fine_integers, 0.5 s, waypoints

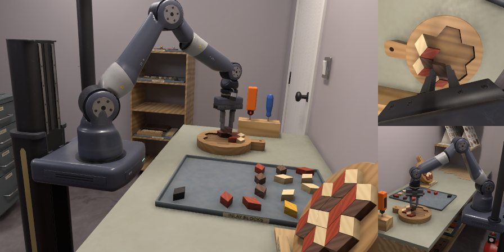R 453 327 87, 0 0 -100, -85 -53 0, 28. Base. Camera 513 -855 404, -17 95 -27, 98 19 4
45349,32729,8661,-27415,15300,44,2757,0,0,0

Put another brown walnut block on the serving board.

45421,32746,7377,-27415,15298,43,30,20,-15,4
